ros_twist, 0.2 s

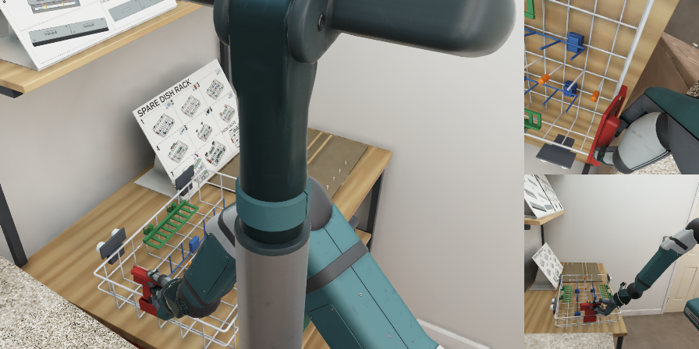R 231 636 171, 33 94 -8, -16 -3 -99, 1, tips 16 35 124, 16 57 125, 7 45 63. Base. Camera -299 31 998, 69 43 -58, 54 -84 0

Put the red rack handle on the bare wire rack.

twist: {linear: {x: -0.008, y: 0.000, z: -0.027}, angular: {x: 0.05, y: -0.02, z: -0.01}}
gripper: {position: 0.000}
thumb: {thumb_x: 0.000, thumb_y: 0.000, thumb_z: 0.000}
index: {index_x: 0.000, index_y: 0.000, index_z: 0.000}
middle: {middle_x: 0.000, middle_y: 0.000, middle_z: 0.000}
cmd_vel: {linear: {x: 0.000, y: 0.000}, angular: {z: 0.00}}
